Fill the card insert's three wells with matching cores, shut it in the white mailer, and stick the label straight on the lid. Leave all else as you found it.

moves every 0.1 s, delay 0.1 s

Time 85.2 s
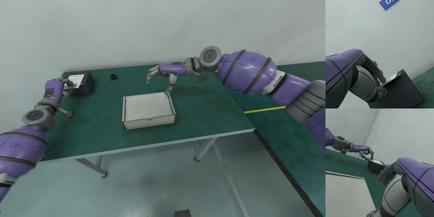C551 R496579351453588496416457533072t515503625i524590625m506590625r490540566e592547295 L387591365488559580509581442008t515463624i523441625m506441625r490460565e401579239

Lt500496500i501500500m500499500
Lt500495500i500499500
Lt500494500
Lt500497499i499502499m500503499
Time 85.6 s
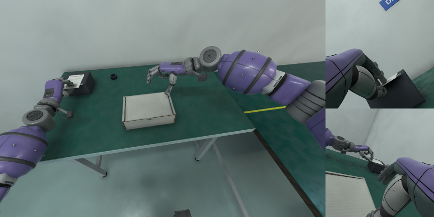C551 R496579351453588496416457533072t515503625i524590625m506590625r490540566e592547295 L387591365488559580509581442006t515462625i524442626m506441625r490460566e400579239

Lt501494497i499505498m500505498r500500498
Lt501490496i499508498m500507498r500500497
Lt501490496
Lm499506498r500500497
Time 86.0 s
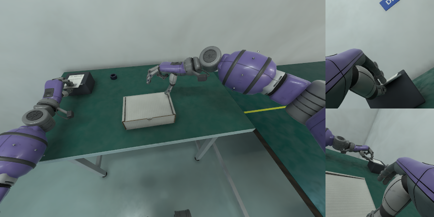C551 R496579351453588496416457533072t515503625i524590625m506590625r490540566e592547295 L387591365488558580509581442002t515459624i523443625m507442625r490460564e400579239

Lr500500497
Lt501493498i499506498
Lr500500497
hold
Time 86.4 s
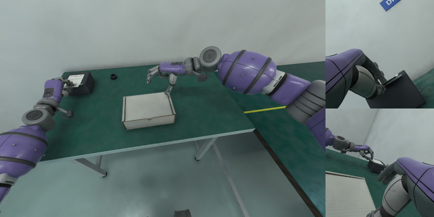C551 R496579351453588496416457533072t515503625i524590625m506590625r490540566e592547295 L387591365488558580509581443000t515458623i524444625m506443625r490460561e401579239

L500502500r500499497
L500496497
L501490493
L502486490i499507498m500506498r500499498
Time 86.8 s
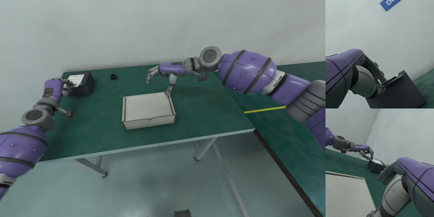C551 R496579351453588496416457533072t515503625i524590625m506590625r490540566e592547295 L387590365488558580509581442000t515457623i524444625m506444625r490459558e399577238

L501483490t500494497
L501479496i499505498r500499499
L500474501t500493497i499504498r500499499
L499466504t500492498
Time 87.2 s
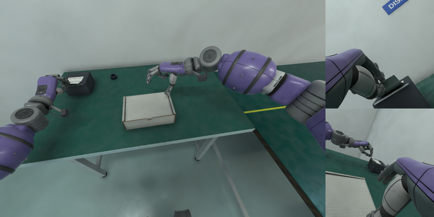C551 R496579351453588496416457533072t515503625i524590625m506590625r490540566e592547295 L388583362488559580509581442000t515458623i524446625m506446624r490458556e391569235

L501461505e482465507
L514465500
L530477493
L543484490
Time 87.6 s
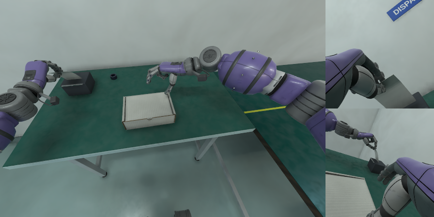C551 R496579351453588496416457533072t515503625i524590625m506590625r490540566e592547295 L390568363487559580509581442000t515457624i524446625m506446625r490457555e384556237

L549488491499499500500
L551498499e508508516
L551508509e516518524
L547517515e523525527
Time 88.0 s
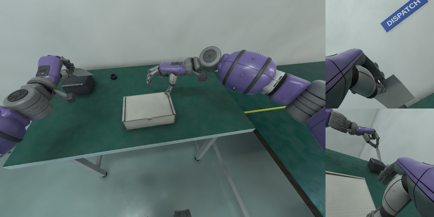C551 R496579351453588496416457533072t515503625i524590625m506590625r490540566e592547295 L410564360487559579509580441000t515457624i524446625m506446625r490457555e385556240

L546522516500500499500e527527527
L545524514e529526524
L547524510499500500500e530525521
L548520501e528522516
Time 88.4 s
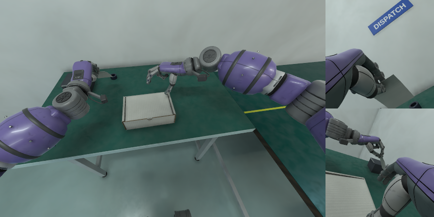C551 R496579351453588496416457533072t515503625i524590625m506590625r490540566e592547295 L430573366487560579510580441000t515457624i524446625m506446625r490457555e396567251

L550516493e527521512
L549507483e523518507
L545499475499500500500e519515503
L543494469e517513501
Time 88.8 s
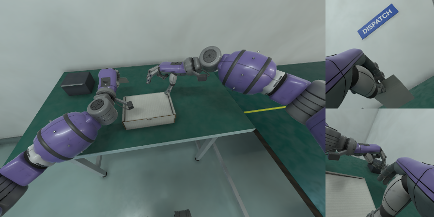C551 R496579351453588496416457533072t515503625i524590625m506590625r490540566e592547295 L450579364487560579510580441000t515457624i524446625m506446625r490457555e407576256

L539489467e516511501
L538486464e517512501
L536483464e519512503
L536484466e523512505
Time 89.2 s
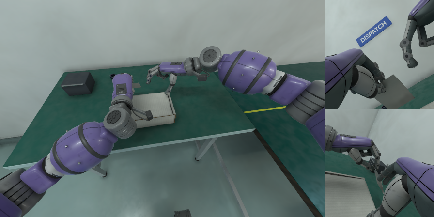C551 R496579351453588496416457533072t515503625i524590625m506590625r490540566e592547295 L468575349487561578510579440000t515457624i524446625m506446625r490457555e414581256

L535485469e526511506
L528489477499500500500e524509506
L521493485e520506505
L512497493e512503503
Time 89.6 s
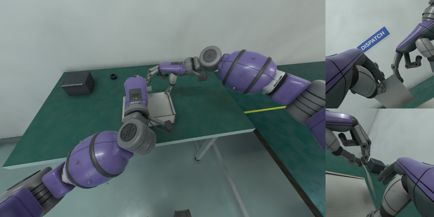C551 R496579351453588496416457533072t515503625i524590625m506590625r490540566e592547295 L482568336487561578510579439000t515457624i524446625m506446625r490457555e424586258

hold
hold
L500500500
R499500500 L500502500501500500500
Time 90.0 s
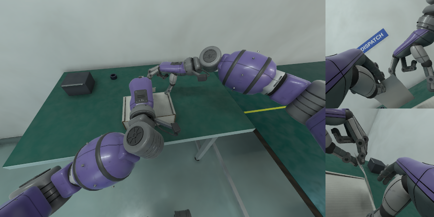C551 R496579351453588496416457533072t515503625i524590625m506590625r490540566e592547295 L485568334487562578510579439000t515457624i524446625m506446625r490457555e427587259

R497502500 L500509499503499501500t499492497m500505498
R494503501 L500517498505499503500
R492504501 L501522496504499503500
R492504501 L501521495
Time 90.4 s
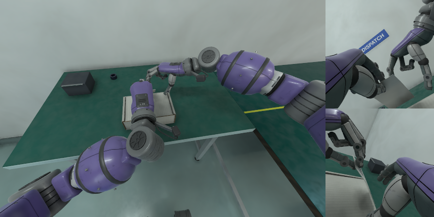C551 R495579351453588496416457533072t515503625i524590625m506590625r490540566e591547296 L485571334485558580509581442000t515457624i524446625m506446625r490457555e427588256

R493505501 L501519492e496503491
R493505501 L501516490
R493504501500501500500 L502515490
R493504500 L502515492
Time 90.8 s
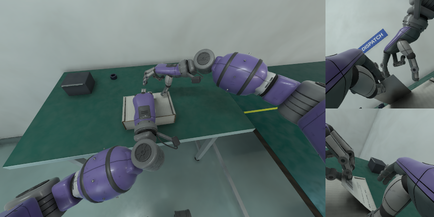C551 R492581351453588496416457533072t515503625i524590625m506590625r490540566e588549297 L486579331484557581508582444000t515457624i524446625m507446625r490457555e426590252

R495502500 L501515494
L501516495
L501516496
L500515497
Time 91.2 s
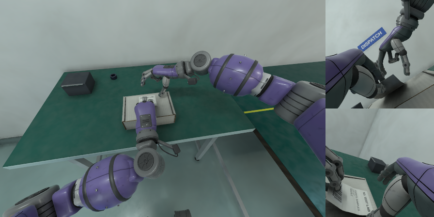C551 R490582351453588496416457533072t515503625i524590625m506590625r490540566e587549298 L486586328484557581508582444000t515457624i524446625m507446625r490457555e426592248

L500508499
hold
L500500500
hold
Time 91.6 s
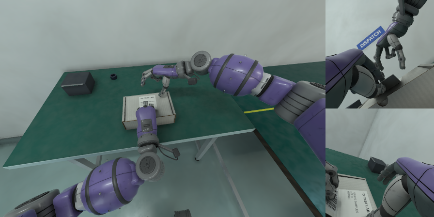C551 R490582351453588497416457533072t515503625i524590625m506590625r490540566e587549298 L486590327484557581508582444000t515457624i524446625m507446625r490457555e426593246

R499500499
R492502494
R484503488
R479504484
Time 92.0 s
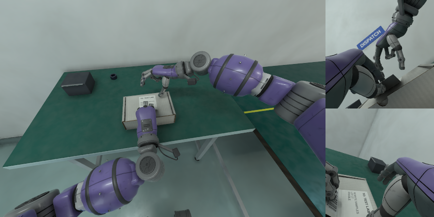C551 R488583350453588497416457533072t515503625i524590625m506590625r490540566e587549298 L486590327484557581508582444000t515457624i524446625m507446625r490457555e426593246

R478504484
R479506485
R482508487
R489511491
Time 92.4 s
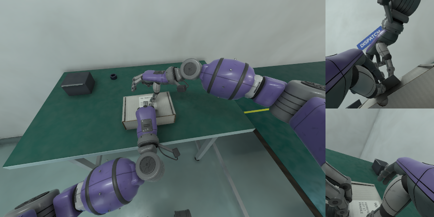C551 R479585344453588497416457533072t515503625i524590625m506590625r490540566e584549299 L486590327484557581508582444000t515457624i524446625m507446625r490457555e426593246

R496512496
R499511499
Rt501500500 Lt499494498i499503499m499504498
R499510499 Lt500498499i500501500m500501499
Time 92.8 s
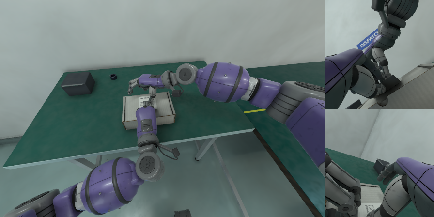C551 R476587342453588497416457533071t515504625i524590625m506590625r490540566e583550300 L486590327484557581508582444000t515457624i524446625m507446625r490457555e425593247

Lt500501500i500499500m500499500
Rt500498500 Lt500501500i500499500
Lt500502500i500498500m500498500
Lt500502500i500497500m500497500
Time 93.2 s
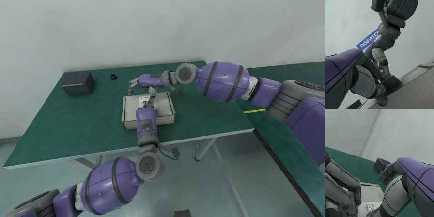C551 R477587342454589497416458533070t515505624i524590625m506590625r490540566e583550300 L486590327484557581508582444000t515459624i524445625m506445625r490457555e426593247

Rt500497500 Lt500507500i500494500m500494500r500501502
Lt500509500r500501505
Rt500496500 Lt500509500i500497501r500501505
Lt500506500r500501505
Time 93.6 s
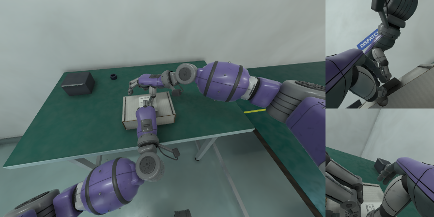C551 R477587342454589497416458533070t515505624i524590625m506590625r490540566e583550300 L486590327484557581508582444010t515465624i524440625m506440625r490458557e426593247

L500500499t500505500r500501505
L501499497t500505501r500501505
Rt500496500 L501498495500500500500e499500501
L501498492e499500500
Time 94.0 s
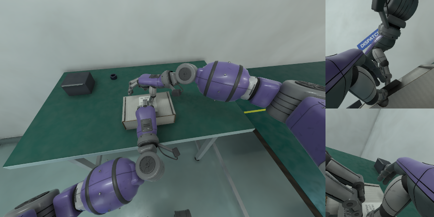C551 R477587342454589497416458533071t515504624i524590625m506590625r490540566e583550300 L486590327484557581508582444014t515468624i524439626m506439625r490459564e426593247

Rt500496500 L502499490r500500501
Rt500495500
Rt498496499 Lt499502500
Rt497495499 Lt499499500
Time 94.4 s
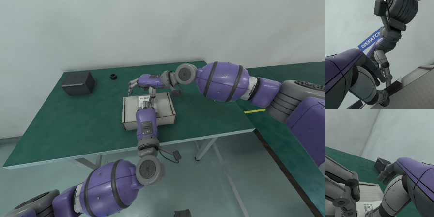C551 R476587342454589497416458533071t517504625i524590625m506590625r490540566e583550300 L487589324484556581508583444017t515471624i524439626m506439625r490460566e425593246

Lt500497500
Rt497495500 Lt500497500
Rt496495500
hold
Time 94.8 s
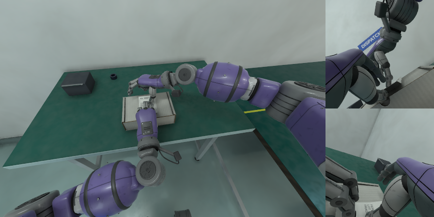C551 R476587342454589497416458533071t517504624i524590625m506590625r490540566e583550300 L487589324484557581508582444015t515469625i524439626m506439625r490460566e425593246

hold
R500508500t495494499
L499501501
hold
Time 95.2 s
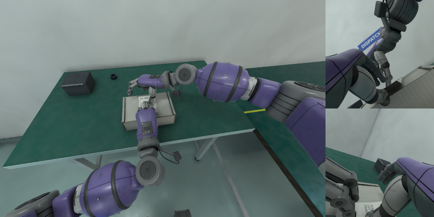C551 R476587342454589497416458534071t517504624i524590625m506590625r490540566e583550300 L487589324484557581508582444014t515468624i524439626m506439625r490460566e425593246

Rt495494499
hold
Rt494494500
R504508500 L501500497t500505500i500495500m500495501
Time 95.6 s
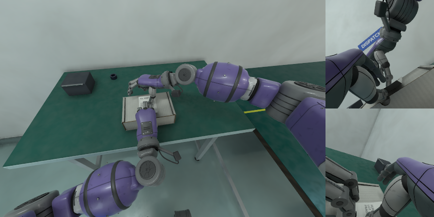C551 R476587342454589496416458534072t516504624i524590625m506590625r490540566e583550300 L487589324484557581508582444014t515468624i524439626m506439625r490460566e425593246

R511508501e508503495 L502499490
R515507504 L502495484502499500500i500495500m500495500
R514506509t493489498 L500487481505499499500t500508500i500492500m500492500
R508506514t493487498 L496479477509499497500t500512500i500488500m500488500
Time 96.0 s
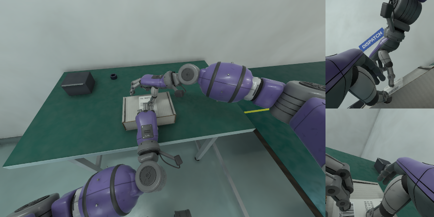C551 R479587342453588497416457534067t517508625i524590625m506590625r490540566e585550299 L487588320483556581509583445023t515472624i524434626m506434626r490460566e426594244

R502506520t492486497 L492475473513498495500t500512500i500488500m500488500e491499488
R497505522 L491476475513498495500
R492506520t489489497 L492481481510498497500
R487507514 L495489489506499499500
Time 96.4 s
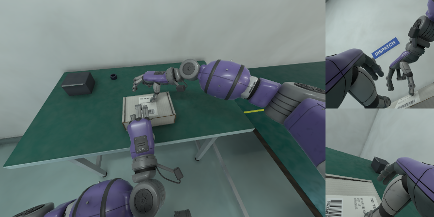C551 R480587349453588496416457534074t518501624i524590625m506590625r490540566e582551300 L485578310485543589515590459048t515484625i524422626m507422625r490460566e423594240

R483508506t488496498 L498495497
R479509500t488502499 L499499501
R477510496t490507500
R482510490t494510501
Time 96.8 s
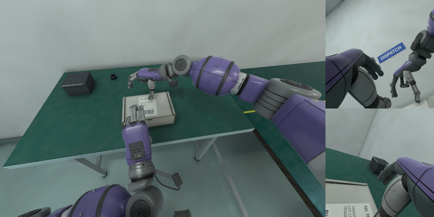C551 R474586352455589496416459534084t512492622i524590625m506590625r490540566e575550303 L483574307484538591516592464050t515486624i524421626m507421625r490460566e422594238

R490510483t499511501e503504498
R498510478t504507501e512502495
R501509475t509504501
R500508474t512501502
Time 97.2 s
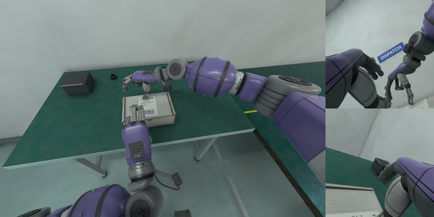C551 R470587347455589498415458533071t498505621i524590625m506590625r490540566e575548303 L483574307484538591516592464050t515486624i524421626m507421625r490460566e422594238

R500508473t515500502
R503507475t515497502
R503507474t517496502
R507505481t514494501
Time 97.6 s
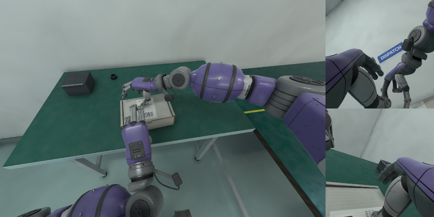C551 R471588337454589497416457533065t509510623i524590625m506590625r490540566e581548301 L483574307484538591516592464050t515486624i524421626m507421625r490460566e422594238

R514505489t510492500
R520505496t506491500e517499491
R522504501t501490500
R522503503t497489500
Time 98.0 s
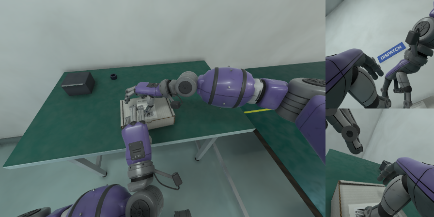C551 R476588331453588497416457533065t524510624i524590625m506590625r490540566e587547299 L483574307484538591516592464050t515486624i524421626m507421625r490460566e422594238

R522504504t496489500
R517504504t494489500
R509504502t492489500
Rt490488499
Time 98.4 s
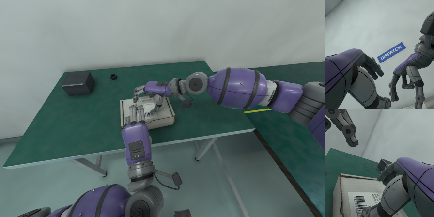C551 R484588333453588497416457534068t525508624i524590625m506590625r490540566e592547295 L483574307484538591516592464050t515486624i524421626m507421625r490460566e422594238

Rt489488499
Rt487489498
Rt486489498
Rt485489498
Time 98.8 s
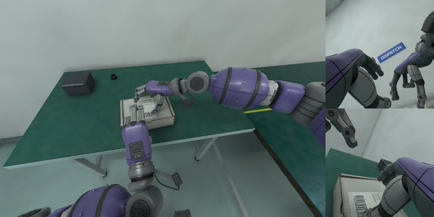C551 R484588333453588496416457534070t522505625i524590625m506590625r490540566e593547295 L483574307484538591516592464050t515486624i524421626m507421625r490460566e422594238

R503501502t485490498
R505493503t485491498
R509483505t489493497
R514473508t502502500
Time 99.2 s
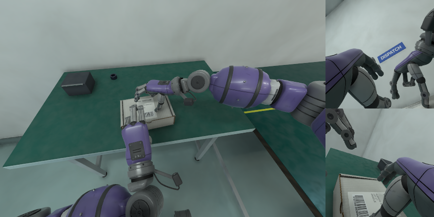C551 R485586333454589496416457534078t508498623i524590625m506590625r490540566e593546295 L483574307484539591516592464050t515486624i524421626m507421625r490460566e422594238

R521470512t508506502
R528471518t509506502e512488494
R530473521e511489494
R530473522t503502500e509491495
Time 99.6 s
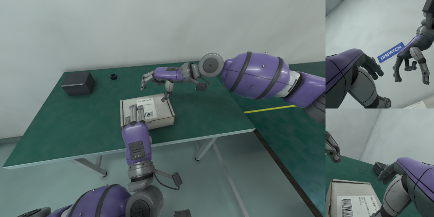C551 R494575338453588497416457533074t512501624i524590625m506590625r490540566e598542292 L483574307484538591516592464050t515486624i524421626m507421625r490460566e422594238

R526478518t501501500e506493497
R518484513
R511491508
R505496504
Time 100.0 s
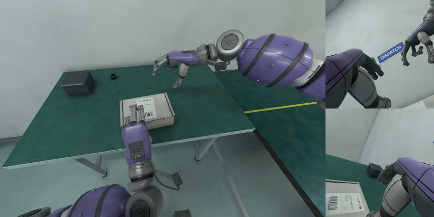C551 R504565345453588497416457533072t515503624i524590625m506590625r490540566e601538291 L483574307484539591516592464050t515486624i524421626m507421625r490460566e422594238

hold
hold
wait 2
R490505499500499500500
R480510499
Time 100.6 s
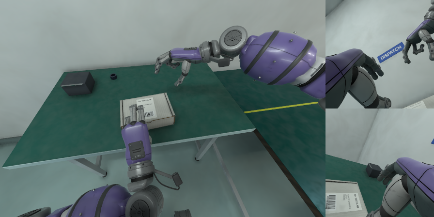C551 R506564346453588497416457533072t515503624i524590625m506590625r490540566e601538291 L483574307484539591516592464050t515486624i524421626m507421625r490460566e422594238

R471515499500499500500
R466518499500498500500
R464519498500498500500e476507515
R463519499500498500500e474506515
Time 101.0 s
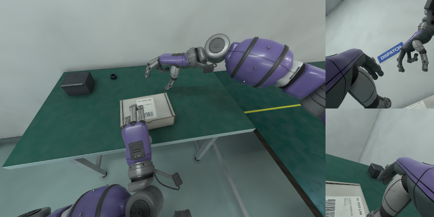C551 R495569346453588495415457531072t515503624i524590625m506590625r490540566e594541295 L483574307484539591516592464050t515486624i524421626m507421625r490460566e422594238

R463518499501498500500
R464519498500498500500
R464519498500498500500
R465518498
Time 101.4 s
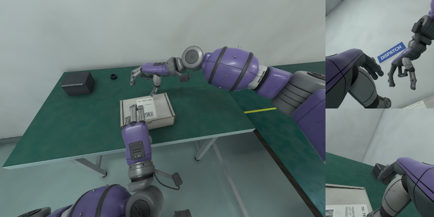C551 R479578345454588494414457529072t515503624i524590625m506590625r490540566e583545301 L483574307484539591516592464050t515486624i524421626m507421625r490460566e422594238

R472517499501499500500
R483514500
R491513499
R497512500500500500500e497504499
